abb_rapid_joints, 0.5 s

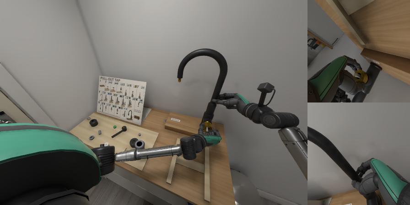R joints 43 18 -31 92 46 -43 65, 629 23 1035, 15 90 -40, 99 -16 1, 19, tips 22 31 123, 22 66 125, 5 64 125, -10 43 56, -22 42 51. L joints 28 27 -54 108 -15 -42 -61, 559 19 901, 98 17 -3, -14 86 50, 35, tips 14 -21 124, 24 -71 126, 6 -71 125, -10 -43 56, -22 -42 51. Torso joints 271. Base. Head 32 31. Camera 118 48 1340, 67 46 -59, 53 -84 -5
T_ROB_R: MoveAbsJ [43.2,18.4,-31.4,92.0,46.1,-43.4,64.7], vmax, fine, tool0;
T_ROB_R: g_MoveTo 18.8;
T_ROB_R: Set_thumb [21.8,30.9,123.3];
T_ROB_R: Set_index [21.9,65.7,125.3];
T_ROB_R: Set_middle [5.2,63.7,124.7];
T_ROB_R: Set_ring [-9.9,43.1,56.2];
T_ROB_R: Set_little [-21.8,41.9,50.6];
T_ROB_L: MoveAbsJ [28.5,26.9,-53.9,107.6,-15.2,-42.3,-60.8], vmax, fine, tool0;
T_ROB_L: g_MoveTo 35.0;
T_ROB_L: Set_thumb [14.3,-20.9,124.1];
T_ROB_L: Set_index [23.8,-70.6,125.5];
T_ROB_L: Set_middle [5.6,-71.1,125.0];
T_ROB_L: Set_ring [-9.9,-43.3,55.7];
T_ROB_L: Set_little [-21.9,-42.1,50.7];
Set_torso [270.6];
Set_base [0.0,0.0,0.0];
Set_head [32.4,31.3];

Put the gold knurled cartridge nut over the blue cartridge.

T_ROB_R: MoveAbsJ [43.4,18.2,-31.5,91.6,46.1,-43.7,65.0], vmax, fine, tool0;
T_ROB_R: g_MoveTo 4.0;
T_ROB_R: Set_thumb [25.4,66.7,105.3];
T_ROB_R: Set_index [20.4,47.4,119.1];
T_ROB_R: Set_middle [5.7,47.5,117.4];
T_ROB_R: Set_ring [-10.0,42.9,56.0];
T_ROB_R: Set_little [-21.4,41.9,50.5];
T_ROB_L: MoveAbsJ [40.9,23.5,-63.6,104.7,-6.5,-66.5,-81.9], vmax, fine, tool0;
T_ROB_L: g_MoveTo 20.4;
T_ROB_L: Set_thumb [15.7,-40.7,119.3];
T_ROB_L: Set_index [22.2,-59.8,123.1];
T_ROB_L: Set_middle [5.8,-62.1,122.9];
T_ROB_L: Set_ring [-10.0,-43.5,55.6];
T_ROB_L: Set_little [-21.2,-41.3,51.5];
Set_base [0.1,0.0,0.0];
